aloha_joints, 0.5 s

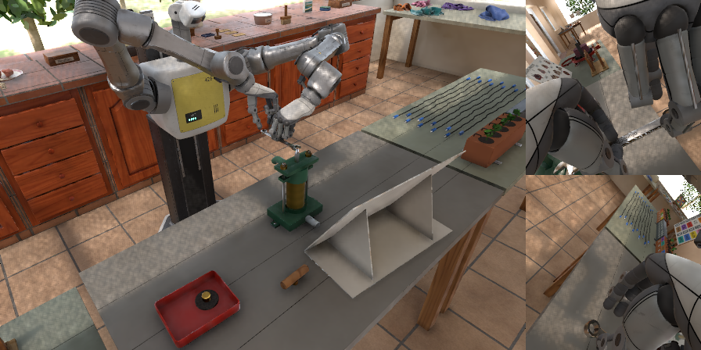R joints 138 55 -112 132 112 -20 4, 473 27 250, 18 -1 -98, 6 100 0, 30, tips 15 27 135, 25 74 136, 7 74 135, -11 44 71. L joints 98 59 -77 107 139 -52 -30, 548 24 217, -19 -16 -97, -1 99 -16, 0, tips 18 -40 122, 19 -62 124, 7 -49 68, -11 -46 61. Torso joints 596. Base. Camera 1269 -652 765, -63 53 -57, 65 76 -3
[1.710, 1.023, -1.346, 1.861, 2.419, -0.903, -0.518, 0.00, 0.018, -0.040, 0.122, 0.019, -0.062, 0.124, 0.007, -0.049, 0.068, -0.011, -0.046, 0.061, 2.406, 0.952, -1.949, 2.308, 1.952, -0.354, 0.078, 0.29, 0.015, 0.027, 0.135, 0.025, 0.074, 0.136, 0.007, 0.074, 0.135, -0.011, 0.044, 0.071, 0.596, 0.000, 0.000, 0.000]

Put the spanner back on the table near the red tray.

[1.710, 1.023, -1.346, 1.861, 2.420, -0.904, -0.517, 0.00, 0.017, -0.046, 0.120, 0.020, -0.056, 0.121, 0.007, -0.049, 0.068, -0.011, -0.047, 0.061, 2.413, 0.990, -1.941, 2.333, 1.974, -0.373, 0.058, 0.29, 0.015, 0.027, 0.135, 0.025, 0.074, 0.136, 0.007, 0.074, 0.135, -0.011, 0.044, 0.071, 0.596, 0.000, 0.000, 0.001]
